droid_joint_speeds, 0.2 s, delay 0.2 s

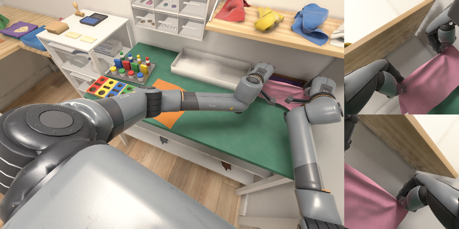R joints 28 17 -17 76 -22 -31 48, 778 -221 156, 63 -3 -78, 77 -5 63, 0, tips 16 50 120, 24 54 124, 6 56 125, -13 49 121. L joints 51 19 -62 70 -23 -46 88, 747 -46 155, 61 -9 -78, -78 10 -62, 0, tips 15 -40 124, 24 -51 125, 6 -51 125, -13 -47 121. Torso joints 588. Base. Camera 111 37 611, 48 29 -83, 52 -85 0

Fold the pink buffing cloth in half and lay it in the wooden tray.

[-0.02, 0.16, -0.10, 0.17, 0.35, -0.18, -0.17, 1.00, 0.000, 0.000, 0.000, 0.000, 0.000, 0.000, 0.000, 0.000, 0.000, 0.000, 0.000, 0.000, 0.00, -0.05, -0.01, 0.05, 0.19, -0.18, -0.15, 1.00, 0.000, 0.000, 0.000, 0.000, 0.000, 0.000, 0.000, 0.000, 0.000, 0.000, 0.000, 0.000, 0.000, 0.000, 0.000, 0.00]
